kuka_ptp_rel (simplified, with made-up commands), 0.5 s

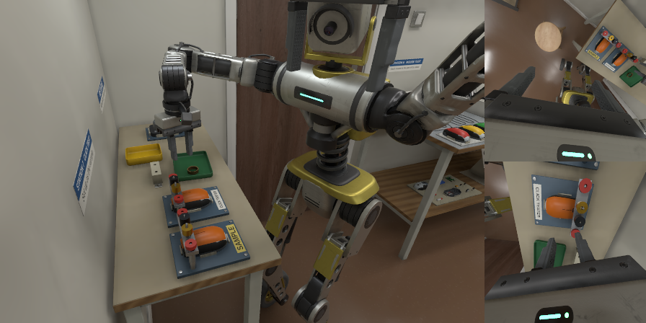R joints 101 56 -94 118 -82 92 152, 382 -213 167, 0 0 -100, 100 1 0, 37. L joints -24 147 57 77 139 -112 37, 382 223 475, 0 0 -100, 0 -100 0, 110. Torso joints 427. Base. Camera 698 435 555, -55 -66 -51, -78 63 1

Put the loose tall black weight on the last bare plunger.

R: PTP_REL {A1 3.74, A2 5.76, A3 3.41, A4 7.55, A5 5.24, A6 4.24, A7 2.59}
L: PTP_REL {A1 -0.04, A2 0.03, A3 -0.01, A4 -0.05, A5 -0.01, A6 0.00, A7 -0.03}
